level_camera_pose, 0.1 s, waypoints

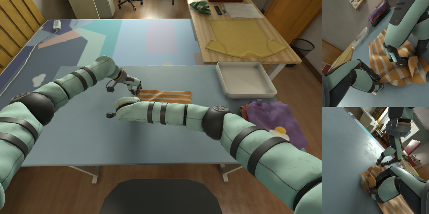R -116 580 364, 0 100 4, 9 -4 100, 7, tips 14 33 100, 17 52 103, 4 53 103. L -125 569 463, 0 100 0, -97 0 -24, 0, tips 13 -29 106, 18 -40 105, 4 -41 106. Base. Head 0 50. Camera 1371, 0 83 55, 100 0 0
R471645341500600504509496600007t500500500i500500500m500500500 L469642366500600500403500476000t500500500i500500500m500500500 B500500500 E500500

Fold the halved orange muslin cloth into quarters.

R471645340500600503508497600040t499478505i501516503m499509502 L469642366500600500403500475001t504466483i497519489m500512493 E500499
